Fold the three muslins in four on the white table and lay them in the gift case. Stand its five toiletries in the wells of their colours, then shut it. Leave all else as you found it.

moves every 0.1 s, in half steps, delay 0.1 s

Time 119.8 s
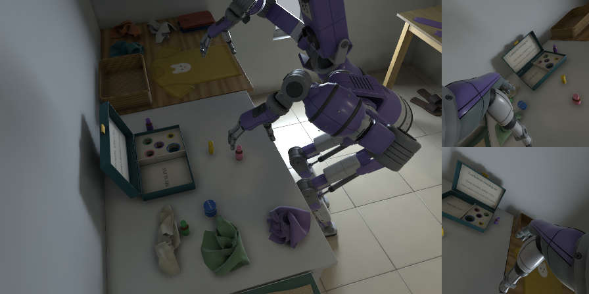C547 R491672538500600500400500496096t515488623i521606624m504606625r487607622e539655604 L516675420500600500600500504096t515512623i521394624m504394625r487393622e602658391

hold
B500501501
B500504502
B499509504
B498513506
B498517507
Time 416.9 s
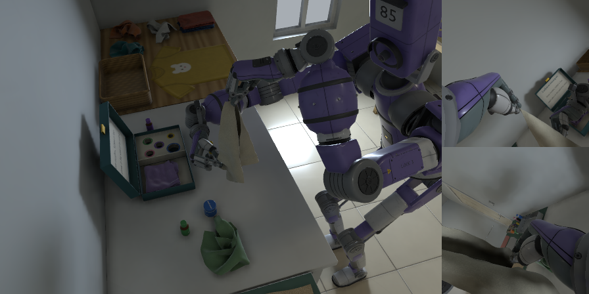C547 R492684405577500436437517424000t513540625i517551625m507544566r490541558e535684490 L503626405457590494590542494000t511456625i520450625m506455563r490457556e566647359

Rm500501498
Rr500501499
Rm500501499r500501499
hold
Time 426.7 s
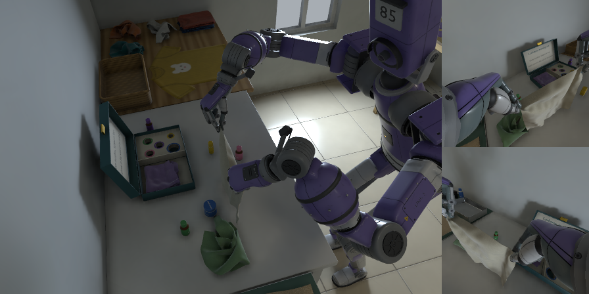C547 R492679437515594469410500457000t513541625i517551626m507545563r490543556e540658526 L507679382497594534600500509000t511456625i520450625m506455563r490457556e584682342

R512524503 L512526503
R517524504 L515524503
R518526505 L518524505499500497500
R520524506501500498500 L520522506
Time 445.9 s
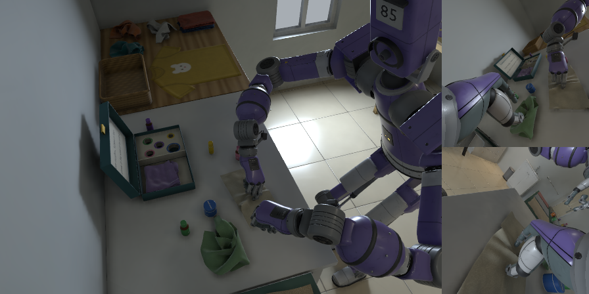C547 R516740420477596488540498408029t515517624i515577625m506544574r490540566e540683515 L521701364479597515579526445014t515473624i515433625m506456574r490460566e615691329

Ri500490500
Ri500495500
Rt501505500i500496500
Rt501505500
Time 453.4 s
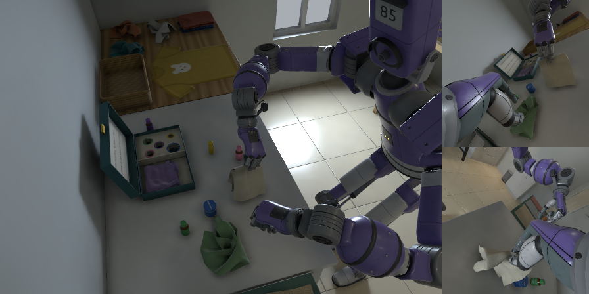C547 R515709422476597489540500409000t514536623i517551624m507544564r490543557e536669517 L521701364479597515579526445014t515473624i515433625m506456574r490460566e614691329

hold
hold
hold
hold
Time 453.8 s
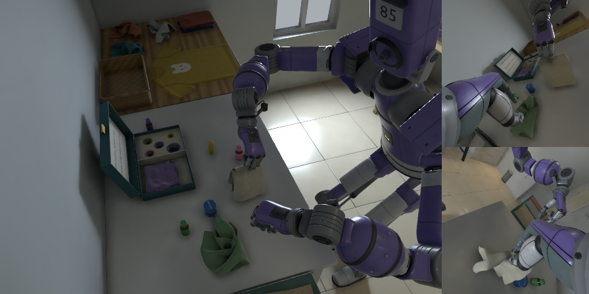C547 R515709422476597489540500409000t514536623i517551624m507544564r490543557e536669517 L521701364479597515579526445014t515473624i515433625m506456574r490460566e614691329

hold
hold
R504502491 L502498494
R507504481 L501496487
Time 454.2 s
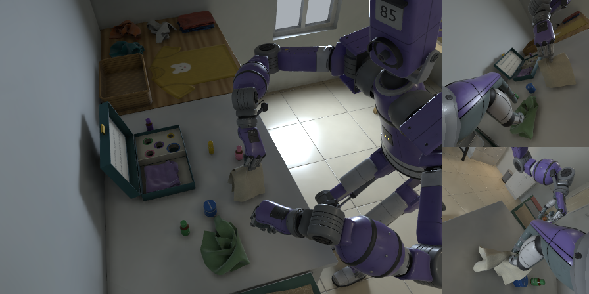C547 R515709422476597489540500409000t514536623i517551624m507544564r490543557e537669517 L521701364479597515579526445014t515473624i515433625m506456574r490460566e614691329

R511506476 L501496484
R511506476 L501494487
R511508476502500501500 L501494487
R511510476 L501494487
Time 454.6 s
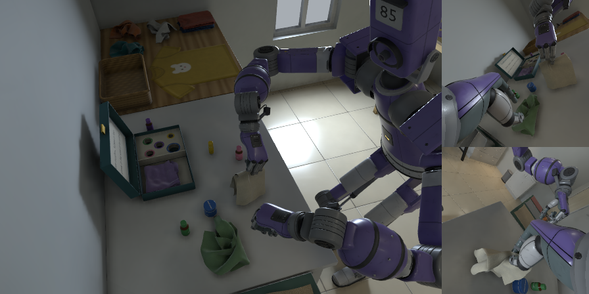C547 R517710417477597489540500408000t514536623i517551624m507544564r490543557e535669514 L521700361479597515579526445014t515473624i515433625m506456574r490460566e615690328

R510510478502500501500e493496481 L500496486
R511514476503500502500 L500496486
R511514476505500503500 L501496487
R512516474 L501494487
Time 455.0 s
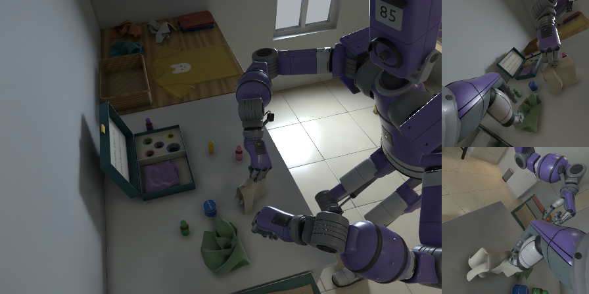C547 R519712412475597491540502408000t514536623i517551624m507544564r490543557e534669509 L521699358479597515579526445014t515473624i515433625m506456574r490460566e615690327

R511518476503500502500 L501496487
R511520476506500502500 L502496489
R512520474508500503500 L502496489
R512520474507500504500 L501496491
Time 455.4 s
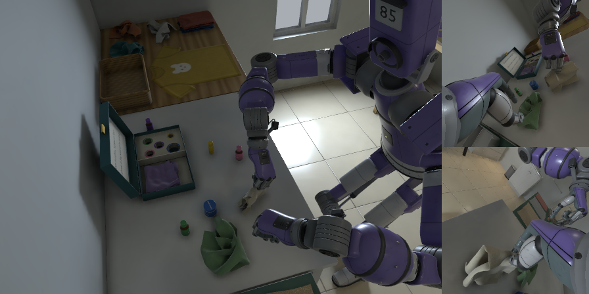C547 R521716407474596495540506409000t514536623i517551624m507544564r490543557e533670502 L522698355479597515579526445014t515473624i515433625m506456574r490460566e616689327

R511522476507500504500 L500496493
R511524476507500504500 L500498493
R511524476507500504500 L501498491
R511526476508500503500 L501498491
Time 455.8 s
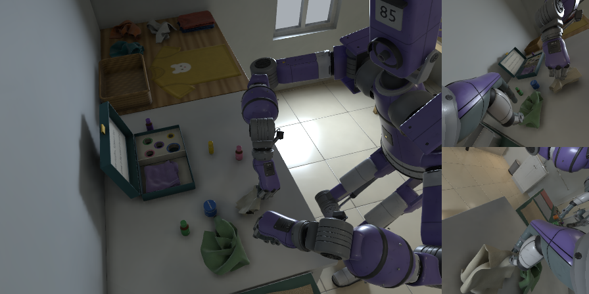C547 R524721401471596500540512409000t514536623i517551624m507544564r490543557e532671495 L522697353479597515579526445014t515473624i515433625m506456574r490460566e616688327

R511526476508500503500 L500498493
R511526476507500504500 L500498493
R511526479507500504500 L502496494
R509526479509500504500e502498463 L502496494
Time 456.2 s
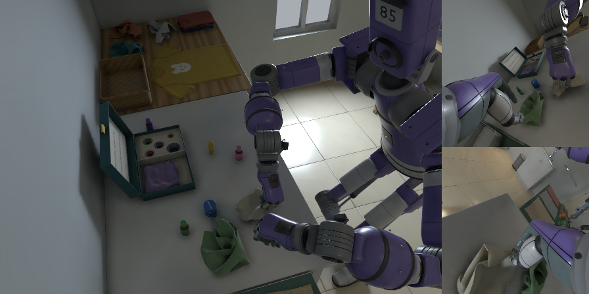C547 R526727396469595506540519410000t514536623i517551624m507544564r490543557e532673487 L522697351479597515579526445014t515473624i515433625m506456574r490460566e616688326

R507526481509500504500 L500498496
R506524483507500504500 L500500496
R509524487505500503500 L499500497
R506522487505500503500 L499498497
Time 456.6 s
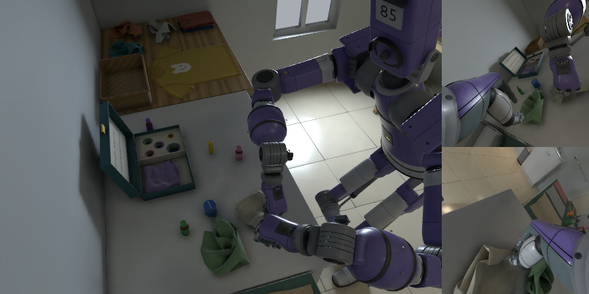C547 R527733392466593512539526412000t514536623i517551624m507544564r490543557e533673480 L522696350479597515579526445014t515473624i515433625m506456574r490460566e616687326

R505522489506500502500
R505520489506500502500
R502512494503500502500
hold
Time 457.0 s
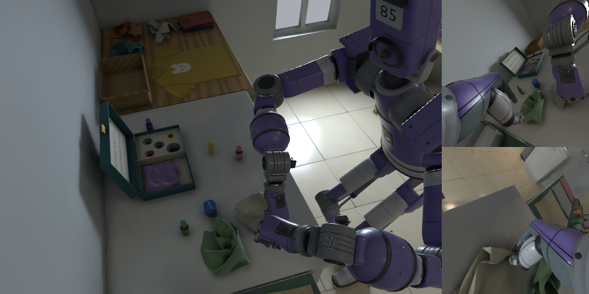C547 R529737390465592516538530413000t514536623i517551624m507544564r490543557e534675475 L522696350479597515579526445014t515473624i515433625m506456574r490460566e616687326

L500500500
hold
Ri500498499
Rt501500500i500503501m500500502r500499502
Rt501491501i499514502m500499505r500498506
Rt500485501i498520501m499499509r500497507
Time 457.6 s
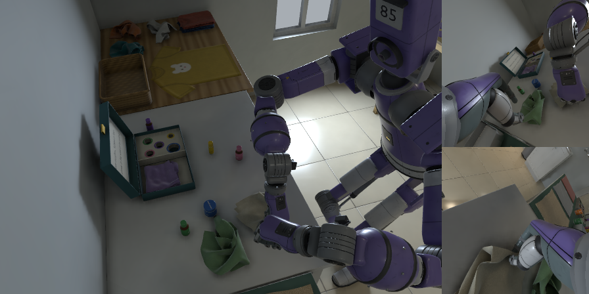C547 R529738390464592517538531413000t515537623i517552624m507544565r490543558e534675474 L522696350479597515579526445014t515473624i515433625m506456574r490460566e616687326

Rt500486501r500499506
Ri499509500
hold
Rr500500501
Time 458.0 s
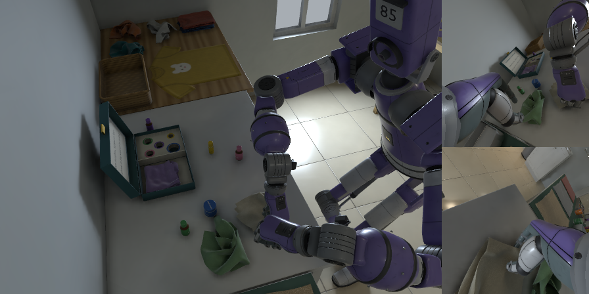C547 R529738390464592517538531413021t515522624i515572625m506543574r490540565e534675474 L522696350479597515579526445014t515473624i515433625m506456574r490460566e616687326

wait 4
R501500498
hold
hold
hold
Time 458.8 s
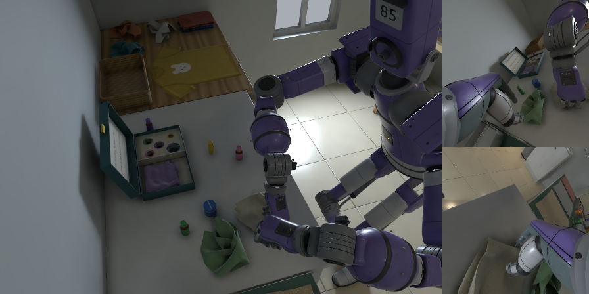C547 R529738389464592517538531413023t515520625i515573626m506543574r490540566e534675474 L522696350479597515579526445014t515473624i515433625m506456574r490460566e616687326

hold
R501500498
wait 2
R500498500498500499500
R501490498495500497500
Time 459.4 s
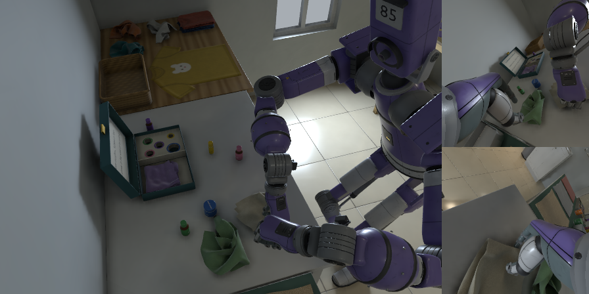C547 R529738389464592517538531413023t515520625i515573626m506543574r490540566e534675474 L522696350479597515579526445014t515473624i515433625m506456574r490460566e616687326

R501484498492500497500
R500482500494500498500
R500480500495500497500
R499476502492500495500
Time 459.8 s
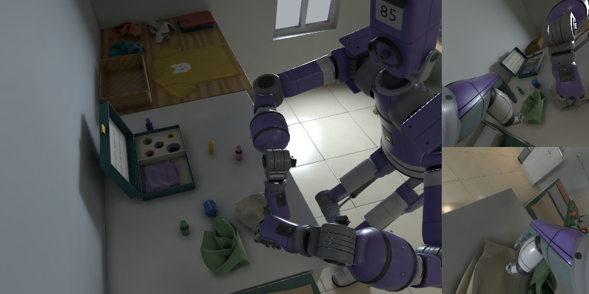C547 R529734389466593512539526412023t515520625i515573626m506543574r490540566e533675476 L522696350479597515579526445014t515473624i515433625m506456574r490460566e616687326

R497474505489500495500
R496472509487500494500
R495470511487500494500
R493466515487500494500e494490534
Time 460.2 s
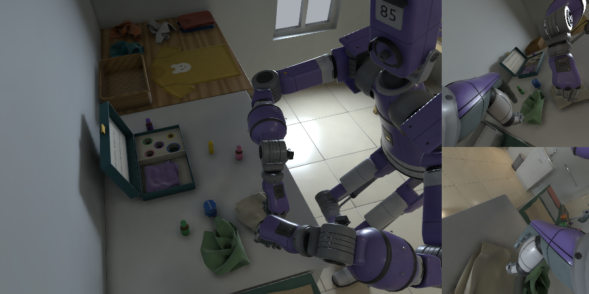C547 R529728390470595504540516410023t515520625i515573626m506543574r490540566e533674481 L522696350479597515579526445014t515473624i515433625m506456574r490460566e616687326

R493466515489500495500
R496480509492500497500
hold
R500500500
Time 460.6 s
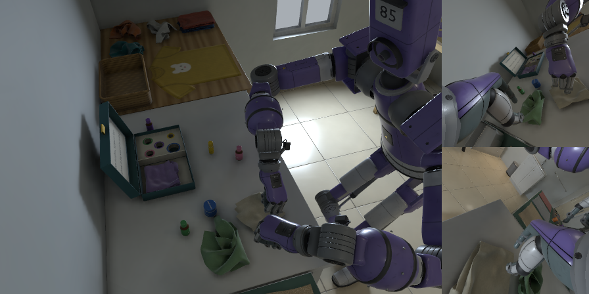C547 R528723392473596497540509409023t515520625i515573626m506543574r490540566e532673488 L522696350479597515579526445014t515473624i515433625m506456574r490460566e616687326

hold
R496500500498500499500
R473504501490500493500
R450508501480500487500
R444512502475498484500
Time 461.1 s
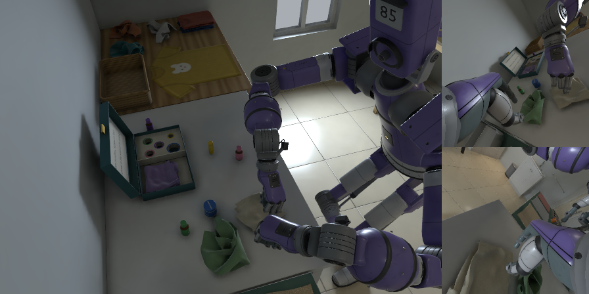C547 R525723392475597494540505409023t515520625i515573626m506543574r490540566e532674489 L522696350479597515579526445014t515473624i515433625m506456574r490460566e616687326

R447514501473498483500
R454516501475500484500
R463518502475502486500
R470520502482502491500
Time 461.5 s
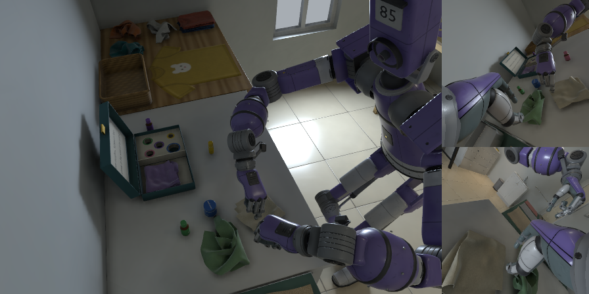C547 R515726391488596475540482410023t515520625i515573626m506543574r490540566e535683492 L522696350479597515579526445014t515473624i515433625m506456574r490460566e616687326

R476522504491500496500
R483524501
R486528500500500500500
R490528501
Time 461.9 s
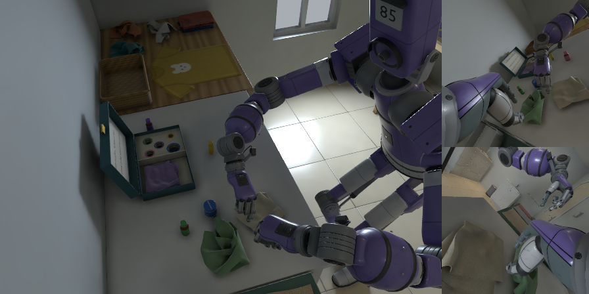C547 R509731392492594467539472412023t515520625i515573626m506543574r490540566e537689491 L522696350479597515579526445014t515473624i515433625m506456574r490460566e616687326

R494524501
R497520501
R498516499e500500496
R498514499
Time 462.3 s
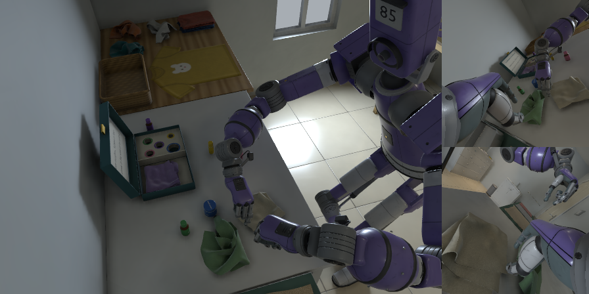C547 R508736392492594467539473412023t515520625i515573626m506543574r490540566e538691489 L522696350479597515579526445014t515473624i515433625m506456574r490460566e616687326

R500514500
R502512501
R500508500
hold
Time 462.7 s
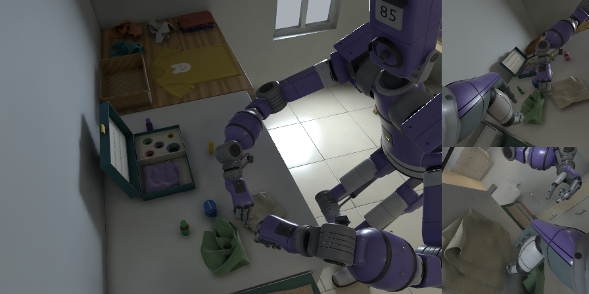C547 R508739392492594467539473412022t515521624i515573626m506543574r490540566e538692489 L522696350479597515579526445014t515473624i515433625m506456574r490460566e616687326

hold
R497506505
R496506509
R495506511t501497500
R496504514
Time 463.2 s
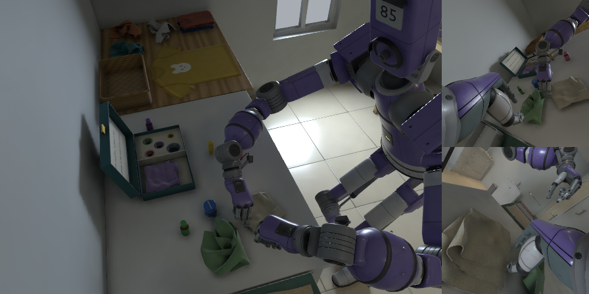C547 R507739392491594467539473412020t514524624i515573626m506543574r490540566e539692489 L522696350479597515579526445014t515473624i515433625m506456574r490460566e616687326

R496504514t501494501
R495504511t502494501
R495504511
R496504514t502494501
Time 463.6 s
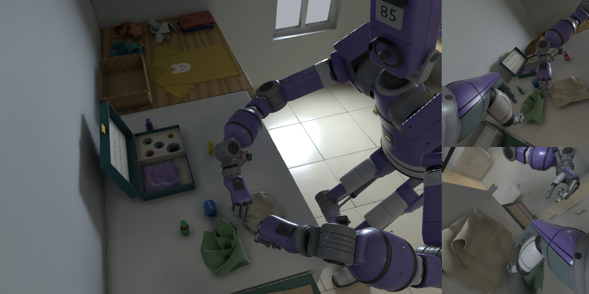C547 R506739395491594467539473412021t515523624i515573626m506543574r490540566e539692491 L522696350479597515579526445014t515473624i515433625m506456574r490460566e616687326

R496504514
R497504512t501494501
R497506512t501494501
R495506511
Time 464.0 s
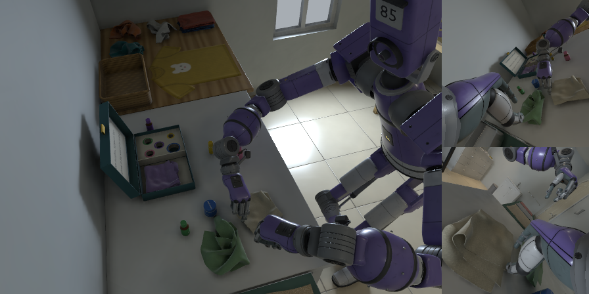C547 R505739397491594467539473412022t515521624i515573626m506543574r490540566e539692493 L522696350479597515579526445014t515473624i515433625m506456574r490460566e616687326

R496506509
hold
hold
Rt501494501
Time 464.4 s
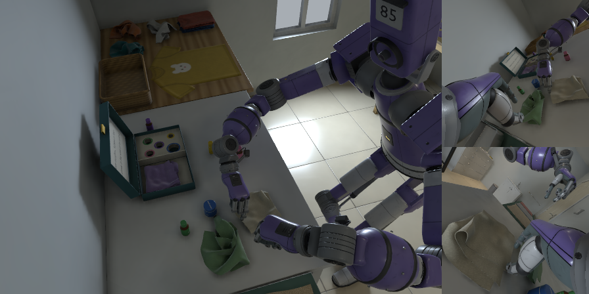C547 R505739398491594467539473412022t515521624i515573626m506543574r490540566e539692493 L522696350479597515579526445014t515473624i515433625m506456574r490460566e616687326

R499504502t501491500i500503500
R499498502t501485500i500508500
R501490503t501481499i500510500
R501488503503502499500t501485499i500507500
R502488501506506502500t500495500
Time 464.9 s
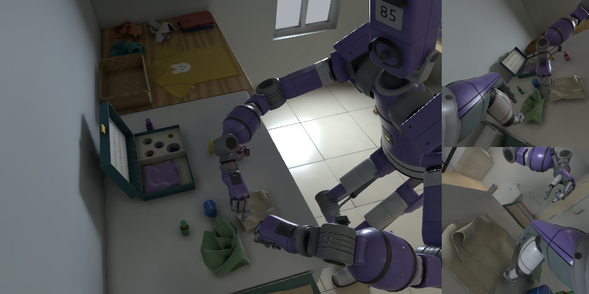C547 R505737399492594468539473412043t516505624i515582626m506543574r490540566e539691494 L522696350479597515579526445014t515473624i515433625m506456574r490460566e616687326

R504490505509510504500t499505501
R507492512513512506500t499508501
R507494519514514504500e491472525
R511496524514514504500
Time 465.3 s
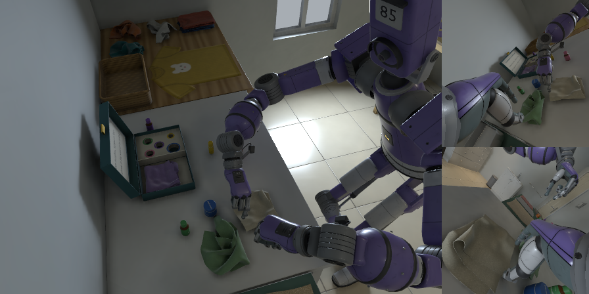C547 R506735401486596476532482407041t515508625i515583626m506543574r490540566e537688497 L522696350479597515579526445014t515473624i515433625m506456574r490460566e616687326

R512498529516514505500
R514498530514512504500
R509498520508508503500
hold
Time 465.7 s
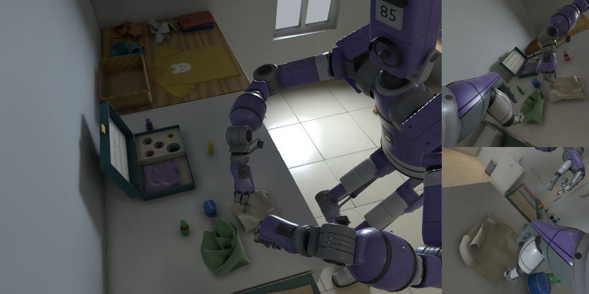C547 R508735407481597488523492403039t515509625i515583626m506543574r490540566e536682503 L522696350479597515579526445014t515473624i515433625m506456574r490460566e616687326

hold
hold
R503500507501512498500
R507502514501524498500
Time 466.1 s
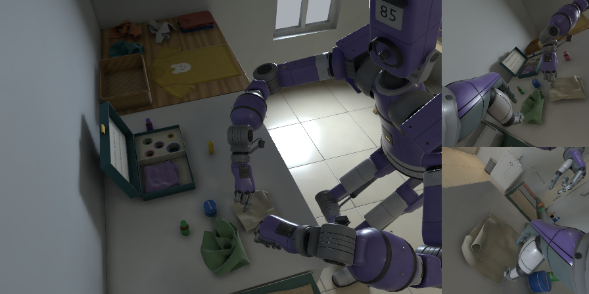C547 R508735408481598489521493403039t515509625i515583626m506543574r490540566e536682504 L522696350479597515579526445014t515473624i515433625m506456574r490460566e616687326

R509502515500528500500
R509502513500530500500
R507502512500530500500
R506504509500530500500
